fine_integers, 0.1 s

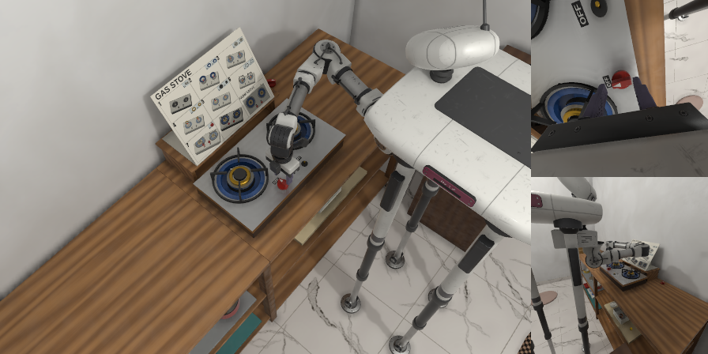R 461 273 935, 0 0 -100, -100 -3 0, 46. Base. Camera -152 835 2263, 42 -33 -85, -69 -72 -6
46109,27324,93533,22508,-21880,-66,4623,0,0,0

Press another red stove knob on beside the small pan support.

47720,24420,95733,19953,-24153,19,4623,-19,5,0
